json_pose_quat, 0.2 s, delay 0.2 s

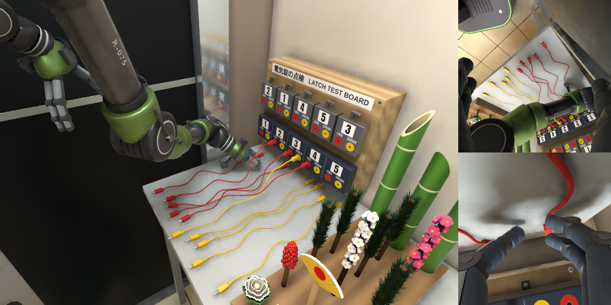R 508 -542 802, 45 -61 -65, 86 50 12, 23, tips 0 -20 146, 12 20 147, -12 19 147. L 309 -91 1113, 8 -21 -97, 96 -26 14, 126, tips 0 75 145, 12 -74 147, -12 -74 147. Base. Camera -282 -404 1370, 83 -4 -56, -5 -100 0
{"right": {"position": [0.508, -0.542, 0.802], "rotation": [0.385, 0.476, 0.775, -0.158], "gripper": 0.023, "thumb": [0.000, -0.020, 0.146], "index": [0.012, 0.020, 0.147], "middle": [-0.012, 0.019, 0.147]}, "left": {"position": [0.309, -0.091, 1.113], "rotation": [0.110, 0.794, 0.597, -0.033], "gripper": 0.126, "thumb": [0.000, 0.075, 0.145], "index": [0.012, -0.074, 0.147], "middle": [-0.012, -0.074, 0.147]}, "base": [0.000, 0.000, 0.000]}

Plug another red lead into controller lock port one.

{"right": {"position": [0.505, -0.544, 0.817], "rotation": [0.386, 0.502, 0.761, -0.144], "gripper": 0.022, "index": [0.012, 0.018, 0.147], "middle": [-0.012, 0.020, 0.147]}}
